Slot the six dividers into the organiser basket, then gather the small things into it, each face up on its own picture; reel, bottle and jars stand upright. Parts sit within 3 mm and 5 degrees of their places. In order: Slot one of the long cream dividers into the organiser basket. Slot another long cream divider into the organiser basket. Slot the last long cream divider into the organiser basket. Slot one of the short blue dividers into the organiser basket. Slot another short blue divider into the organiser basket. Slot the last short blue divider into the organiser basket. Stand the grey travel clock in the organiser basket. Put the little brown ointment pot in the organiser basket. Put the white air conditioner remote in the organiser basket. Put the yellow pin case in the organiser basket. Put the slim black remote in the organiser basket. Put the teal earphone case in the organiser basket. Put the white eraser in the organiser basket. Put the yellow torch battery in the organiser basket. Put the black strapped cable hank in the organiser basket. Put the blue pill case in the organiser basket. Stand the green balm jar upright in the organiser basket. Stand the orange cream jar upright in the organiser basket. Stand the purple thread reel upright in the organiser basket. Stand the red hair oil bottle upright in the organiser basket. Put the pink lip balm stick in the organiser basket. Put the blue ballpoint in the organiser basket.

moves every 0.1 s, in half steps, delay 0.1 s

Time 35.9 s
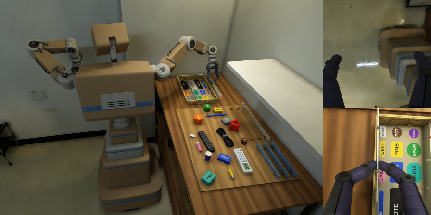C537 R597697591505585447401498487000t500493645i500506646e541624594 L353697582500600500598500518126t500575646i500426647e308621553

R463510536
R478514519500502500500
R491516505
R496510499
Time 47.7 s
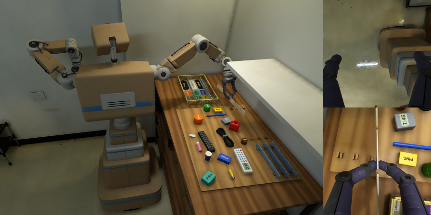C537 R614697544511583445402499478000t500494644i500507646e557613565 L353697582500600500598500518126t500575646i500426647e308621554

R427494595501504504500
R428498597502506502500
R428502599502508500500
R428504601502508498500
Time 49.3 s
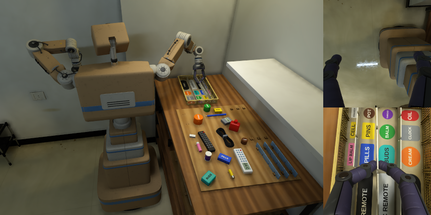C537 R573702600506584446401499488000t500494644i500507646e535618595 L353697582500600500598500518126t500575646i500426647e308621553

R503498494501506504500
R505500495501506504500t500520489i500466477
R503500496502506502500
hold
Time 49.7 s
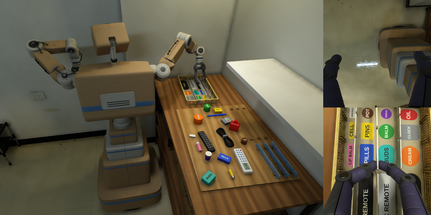C537 R574702599502584446400497491000t500494645i500507646e537619595 L353697582500600500598500518126t500575646i500426647e308621553

hold
hold
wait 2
R496498497500500502500
R496502497
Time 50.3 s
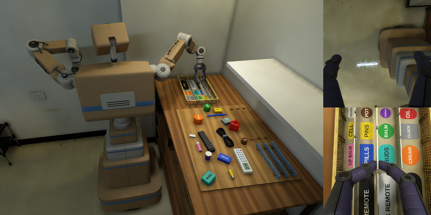C537 R574703599501584446400497493000t500494645i500506646e537620595 L353697582500600500598500518126t500575646i500426647e308621553

R498506498
R499506496
R499504494
R499504494
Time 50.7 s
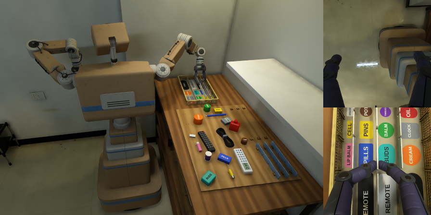C537 R574704599500584446400496493000t500494645i500506646e538621595 L353697582500600500598500518126t500575646i500426647e308621553

R499506496498500500500
R498506498
R498506500498500500500
R498508498496500499500
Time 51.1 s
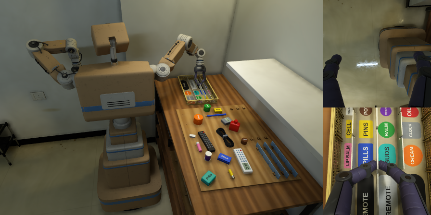C537 R574706599500584445400496493000t500494645i500506646e538622596 L353697582500600500598500518126t500575646i500426647e308621553

R498508500
R498508500
R498508498
R498508498
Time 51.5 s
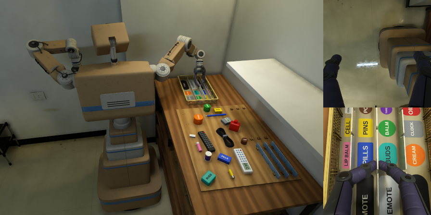C537 R574709599501583444400496493000t500494645i500506646e537625598 L353697582500600500598500518126t500575646i500426647e308621553

R498508498
R498508498
R498506498
R498506498
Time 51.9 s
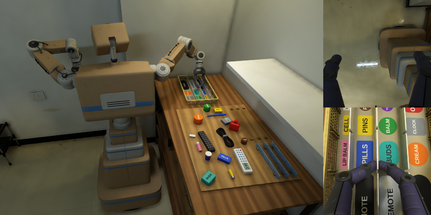C537 R574711599501583444400496493000t500494645i500506646e538627598 L353697582500600500598500518126t500575646i500426647e308621553

R496508497
R496506497
R498506498
R498506498
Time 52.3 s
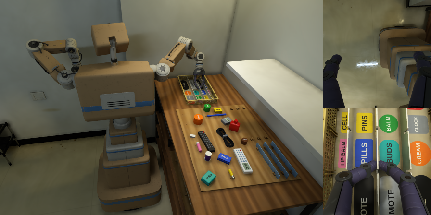C537 R574714599501583444400496493000t500494645i500506646e539628598 L353697582500600500598500518126t500575646i500426647e308621553

R498502498
R498496498
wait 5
Rt500517491i500470481
Rt500507497i500486494
Rt500499500i500501500
Rt500497500i500503500
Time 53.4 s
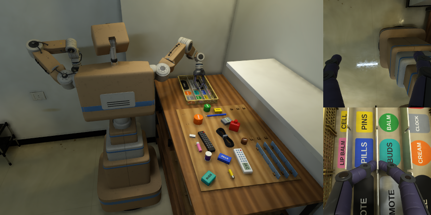C537 R574714599501583444400496493000t500493645i500507646e539628598 L353697582500600500598500518126t500575646i500426647e308621553

Rt500497500
hold
Ri500501500
R498486498i500502500
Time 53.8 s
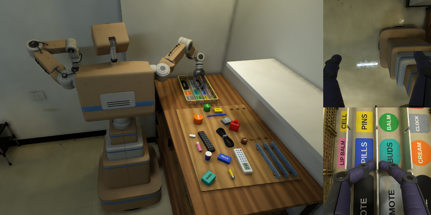C537 R574714599501583444400496493003t500490645i500510646e539628598 L353697582500600500598500518126t500575646i500426647e308621553

R498472498t500499500i500502500
R498464498t500499501
R496466497t500498501
R499476496i500501500
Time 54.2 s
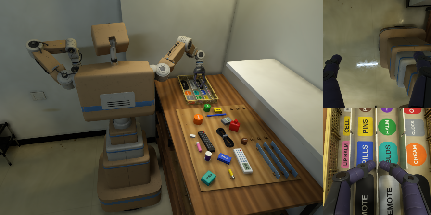C537 R574710599500583444400496493006t500489645i500511646e538625598 L353697582500600500598500518126t500575646i500426647e308621553

hold
R498496498
hold
Rt500496500i500504500
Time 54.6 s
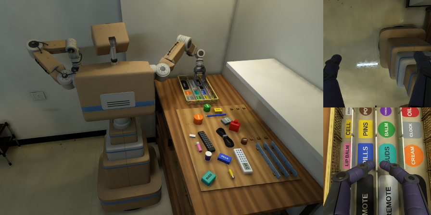C537 R574707599501583444400496493008t500488646i500512647e537624597 L353697582500600500598500518126t500575646i500426647e308621553

R504490489502498500500t500491500i500509500
R514482478502496502500
R528478458503492505500
R541476440503488505500
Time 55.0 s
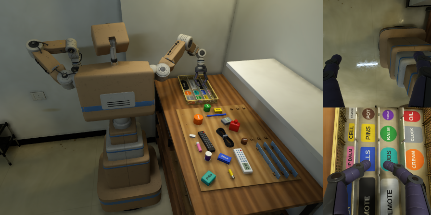C537 R576705596501583445401494491023t500480646i500519647e538622596 L353697582500600500598500518126t500575646i500426647e308621553

R554472422505486505500
R564468412507484507500
R567468408507482507500
R569468406505482507500
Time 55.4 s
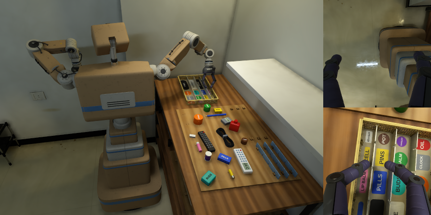C537 R590700580502586449403490479025t500479646i500521647e546614583 L353697582500600500598500518126t500575646i500426647e308621553

R569468408503482505500
R567470408503484505500
R566470410501486504500
R569470408500486502500
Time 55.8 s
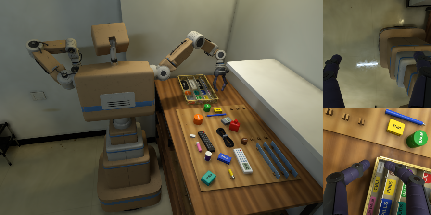C537 R605694560503588452407486467026t500479646i500521647e552610571 L353697582500600500598500518126t500575646i500426647e308621553

R568472410496490499500
R570474411494494499500
R570476413490496496500
R567480416487500494500
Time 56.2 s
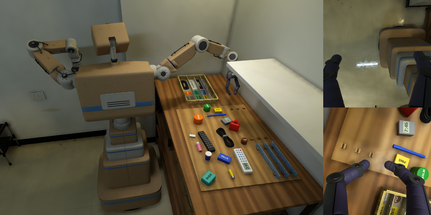C537 R621689541505587450409483462026t500479646i500521647e558614566 L353697582500600500598500518126t500575646i500426647e308621553

R557484427487502494500
R546488443487504492500
R536488456487504492500
R524492470491504494500
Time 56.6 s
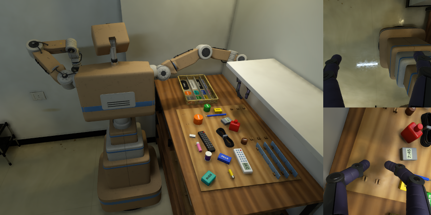C537 R633686526507581442407484466026t500479646i500521647e565626563 L353697582500600500598500518126t500575646i500426647e308621553

R513494482494502497500
hold
hold
R496498497500500498500
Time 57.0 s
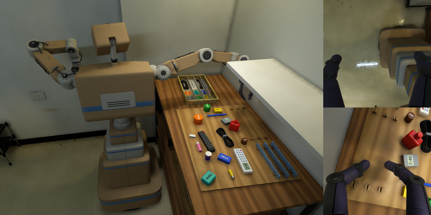C537 R636686523508579439407484468026t500479646i500521647e567632562 L353697582500600500598500518126t500575646i500426647e308621553

R498498498
hold
R498504498e499506504 L498506498e502506502
R498518498e497516506 L498522498e501522504
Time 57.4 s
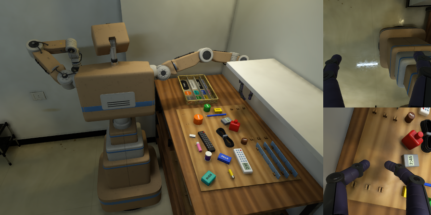C537 R636686523508579439407485468026t500479646i500521647e567632562 L353698582500600500598500518126t500575646i500426647e308621553

R496534497e497530508 L498538498e501538506
R496544497e497540508 L498548500e499548508
R498548498e499542506 L498550500e498550510
R498544498500500500500e499542506 L498546498e499546508
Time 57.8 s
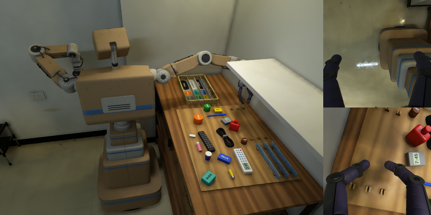C537 R636693523508579439407485468026t500479646i500521647e566637563 L353706582500600500598500518126t500575646i500426647e308629554

R498538498e499538506 L499538496e499540506
R498532498e497534506 L498530498e499536504
R498514498e497522504 L500512498e502522500
hold
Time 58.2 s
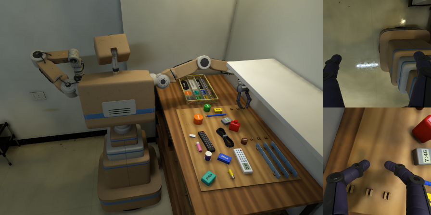C537 R636704523508579439407484468026t500479646i500521647e566645564 L353715582500600500598500518126t500575646i500426647e307638555

hold
hold
hold
hold
R498498498 B495500500
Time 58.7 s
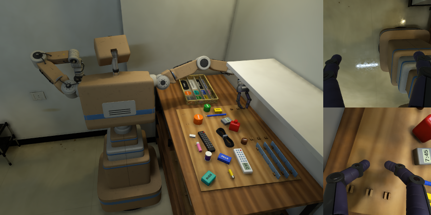C537 R636703523508579439407485468026t500479646i500521647e566646564 L353715582500600500598500518126t500575646i500426647e307639555

B483500500
B468499500
B455499499
L499496494 B448499499
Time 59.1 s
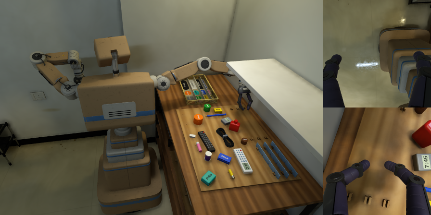C537 R637703517508579439407485468026t500479646i500521647e567646557 L354715575500600499598500518126t500575646i500426647e309639548

B443499499
B445499500
B449500500
B459500499
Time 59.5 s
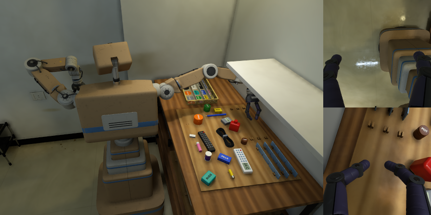C537 R642704495508579439407485468026t500479646i500521647e572646533 L358715554500600500598500518126t500575646i500426647e313639525

B472500499
B488499500
hold
hold
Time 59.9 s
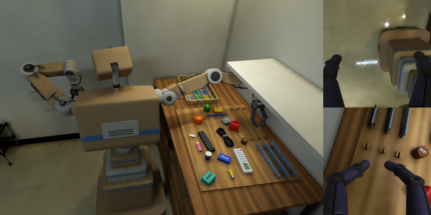C537 R645704479508579439407485468026t500479646i500521647e575646521 L361715539500600500598500518126t500575646i500426647e316639513

hold
hold
hold
hold
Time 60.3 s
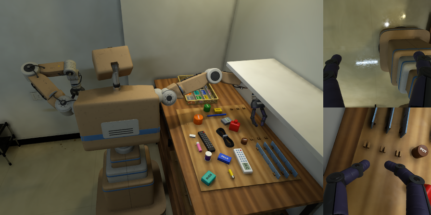C537 R645703480508579439406485468026t500479646i500521647e575646521 L361715539500600500598500518126t500575646i500426647e316639513

hold
R507494481498500498500
R514492464496498497500
R513492447496496499500
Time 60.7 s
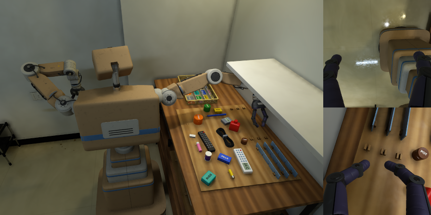C537 R646703477508578438406485468026t500479646i500521647e575647520 L361715539500600500598500518126t500575646i500426647e316639513

R507490436495492503500
R498488420496490511500
R487488410495488515500
R476494402497490516500
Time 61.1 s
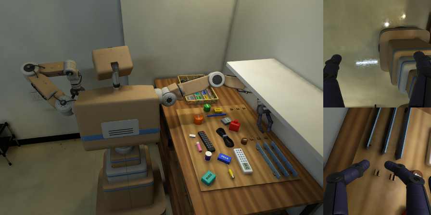C537 R647702462508577437410479463026t500479646i500521647e577648513 L361715539500600500598500518126t500575646i500426647e316639513

R472496396498496512500
R471498398502508498500
R472504406507518485500
R475506421508526475500
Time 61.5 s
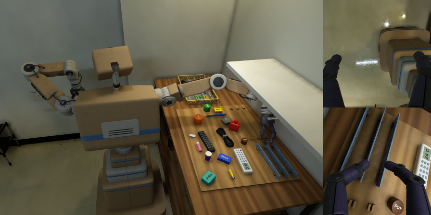C537 R642702441504578438410476464026t500479646i500521647e578645502 L361715539500600500598500518126t500575646i500426647e316639513

R479508433509530471500
R483506448510528475500
R486506461510522479500
R492508474504514487500
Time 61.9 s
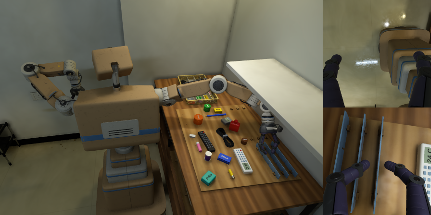C537 R638704428506582443402494480026t500479646i500521647e576642491 L361715539500600500598500518126t500575646i500426647e316639513

R494510487
hold
hold
hold
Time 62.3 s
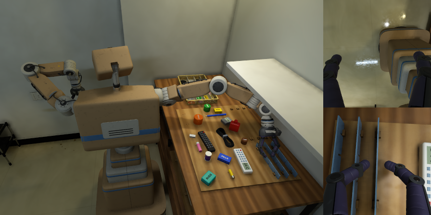C537 R637706425508583444401500486026t500479646i500521647e575642488 L362715539500600500598500518126t500575646i500426647e316639513

R498516498500500498500t500505500i500495500
R500532498
R500532500t500505500i500495500
R498520500t500505500i500495500
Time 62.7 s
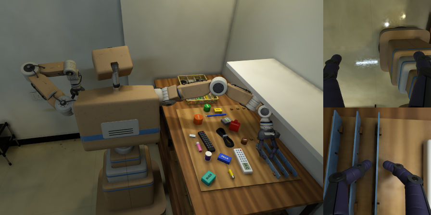C537 R638711425508583444401500486018t500483646i500517647e576643488 L361715539500600500598500518126t500575646i500426647e316639513

R498508498t500505500i500495500
R498500498t500505500i500495500
Rt500505500i500495500
Rt500505500i500495500
